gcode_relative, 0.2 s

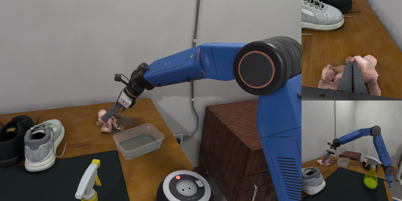R 725 -809 29, 63 -22 -75, -34 -94 -1, 3. Camera 773 84 562, -25 -86 -45, -96 27 1

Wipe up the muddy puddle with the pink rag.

G91 G1 X-20.5 Y-21.9 Z0.2 A0.0 B0.0 C0.0 S4.9
